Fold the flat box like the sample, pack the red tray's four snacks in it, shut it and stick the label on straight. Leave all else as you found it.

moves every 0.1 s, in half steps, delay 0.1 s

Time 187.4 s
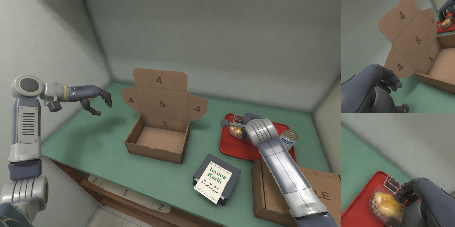C545 R572639359509598520534478591044t514515624i521574626m504574625r488573621l472570609e579611250 L428604365519597517428525436036t515479624i521428626m504428626r487427621l473425609e399611284

R505478497t500484500i500519500m500520500r500518501l499522499e510486506
R505466497i500515499m500517499r500516499l500519496
R511460493i500508499m500509499
R518458489m500502500
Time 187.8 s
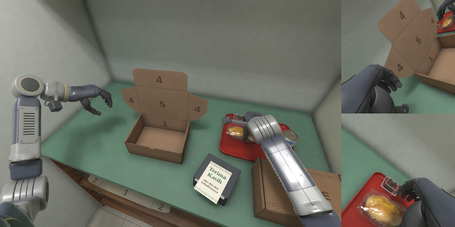C545 R573635359508598519535479591077t514501625i521593626m504593625r487591622l471593608e581609250 L428604365519597517428525436036t515479624i521428626m504428626r487427621l473425609e399611284

R524458490
R524462490r500501500
R517476492
hold
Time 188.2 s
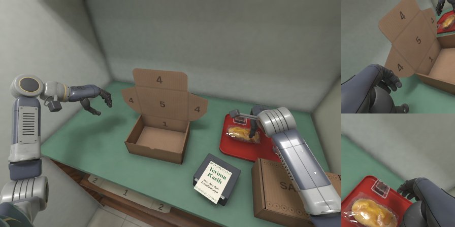C545 R578627357508598519535479591082t514499624i521595625m504595625r487595621l472596607e584607250 L428604365519597517428525436036t515479624i521428626m504428626r487427621l473425609e399611284

hold
hold
R499522496500498500500t501503500i500499500r500497500l500498501
R498544492
